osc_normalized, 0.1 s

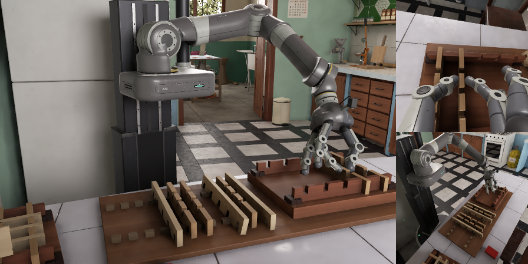R 610 268 84, 57 -25 -78, -28 -96 9, 12, tips 0 -18 175, 30 96 176, 0 17 178, -30 98 175. Base. Camera 1189 -522 415, -83 50 -26, 51 86 0

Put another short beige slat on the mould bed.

[-0.011, -0.062, 0.065, 0.005, 0.012, 0.000, 0.83, 0.000, -0.006, 0.001, 0.000, 0.038, -0.025, 0.000, 0.000, 0.000, 0.000, 0.038, -0.019, 0.000, 0.000, 0.000]
